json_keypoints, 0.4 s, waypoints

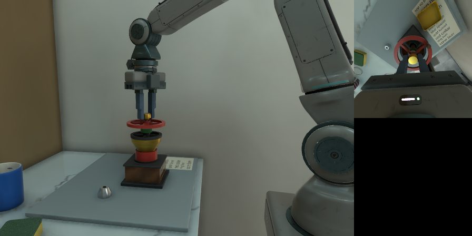R 510 -135 210, 0 0 -100, -54 -84 0, 27. Camera 257 504 316, 24 -96 -17, -97 -25 1
{"arm": {"points": [510.2, -134.8, 329.5, 523.1, -115.3, 209.5, 497.7, -154.7, 209.6]}}

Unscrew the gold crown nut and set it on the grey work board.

{"arm": {"points": [509.8, -133.5, 329.0, 513.3, -123.9, 209.0, 506.8, -143.4, 209.0]}}
